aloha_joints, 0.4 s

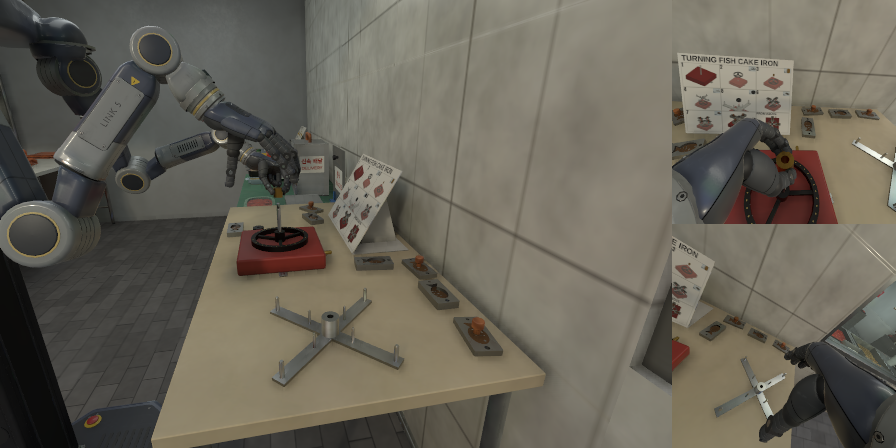R joints 19 37 -25 109 10 -99 22, 539 -186 325, 12 10 -99, 98 -14 11, 96, tips 15 -12 123, 21 106 124, 4 106 125, -13 107 122, -28 104 102. L joints 53 27 -51 92 43 -60 30, 573 194 212, 17 -62 -77, -96 -27 0, 19, tips 15 -30 124, 23 -62 124, 6 -65 125, -10 -43 56, -22 -42 51. Torso joints 701. Base. Camera 554 -804 443, 18 93 -33, 98 -19 0
[0.925, 0.477, -0.894, 1.606, 0.743, -1.047, 0.518, 0.19, 0.015, -0.030, 0.124, 0.023, -0.062, 0.124, 0.006, -0.065, 0.125, -0.010, -0.043, 0.056, -0.022, -0.042, 0.051, 0.337, 0.654, -0.438, 1.899, 0.170, -1.728, 0.392, 1.00, 0.015, -0.012, 0.123, 0.021, 0.106, 0.124, 0.004, 0.106, 0.125, -0.013, 0.107, 0.122, -0.028, 0.104, 0.102, 0.701, 0.000, 0.000, 0.000]

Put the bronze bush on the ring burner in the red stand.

[0.928, 0.458, -0.899, 1.598, 0.746, -1.031, 0.492, 0.04, 0.016, -0.047, 0.119, 0.022, -0.057, 0.123, 0.006, -0.054, 0.121, -0.010, -0.043, 0.056, -0.021, -0.042, 0.051, 0.338, 0.654, -0.438, 1.900, 0.170, -1.728, 0.392, 1.00, 0.015, -0.012, 0.123, 0.021, 0.106, 0.124, 0.004, 0.106, 0.125, -0.013, 0.107, 0.122, -0.028, 0.104, 0.102, 0.701, 0.000, 0.000, 0.000]
